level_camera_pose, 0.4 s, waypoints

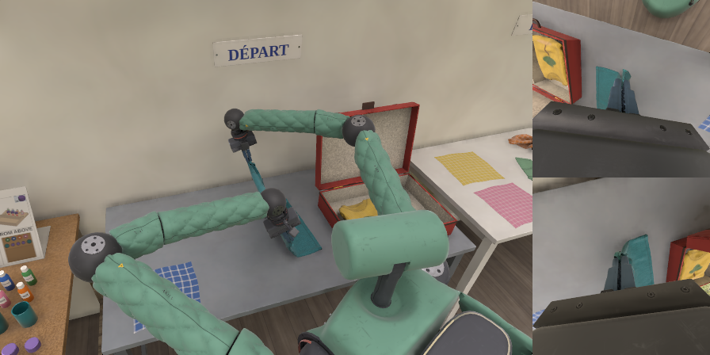R -65 942 1325, 26 97 1, 91 -25 32, 2. L 94 942 858, 32 93 16, -89 35 -29, 2. Base. Camera 1192, 1 62 78, 100 -1 0
R484736581526597501591475532002 L524736464532593516411535471002 B500500500

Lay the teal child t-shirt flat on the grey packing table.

R457765572534594505589466531000 L497765455542588520416547473000
